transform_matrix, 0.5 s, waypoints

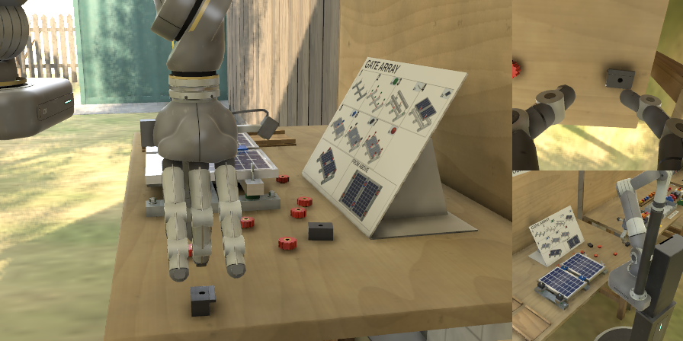R 470 -364 82, -1 1 -100, 19 -98 -1, 52, tips 0 -38 176, 30 124 158, 0 37 179, -30 125 157. Base. Camera 555 -1069 348, -2 97 -25, 100 1 -1
matrix: 0.981 0.193 -0.009 0.470 0.193 -0.981 0.008 -0.364 -0.007 -0.010 -1.000 0.082; gripper: 0.052; thumb: 0.000 -0.038 0.176; index: 0.030 0.124 0.158; middle: 0.000 0.037 0.179; ring: -0.030 0.125 0.157
base: 0.000 0.000 0.000

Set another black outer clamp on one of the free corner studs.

matrix: 0.991 0.131 0.000 0.471 0.131 -0.991 0.002 -0.398 0.000 -0.002 -1.000 0.077; thumb: 0.000 -0.039 0.176
